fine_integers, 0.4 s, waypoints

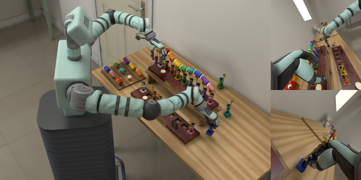R 680 -217 109, 13 -4 -99, 68 -73 11, 15, tips 13 26 104, 20 54 105, 5 54 105. L 455 158 275, -7 -31 -95, -86 50 -10, 39, tips 13 -14 104, 20 -66 105, 6 -66 105. Base. Camera 196 -1314 1381, 7 74 -67, 99 -10 -2
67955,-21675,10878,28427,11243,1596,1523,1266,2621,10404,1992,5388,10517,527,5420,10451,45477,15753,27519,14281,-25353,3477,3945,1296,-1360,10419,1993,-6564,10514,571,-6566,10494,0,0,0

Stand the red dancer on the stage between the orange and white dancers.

64562,-19254,20687,26159,16315,1717,58,1382,3559,10186,1912,4901,10420,528,4907,10351,48660,21146,35948,16209,-23705,3426,3943,1305,-1337,10419,2000,-6643,10506,568,-6572,10490,2,30,-3
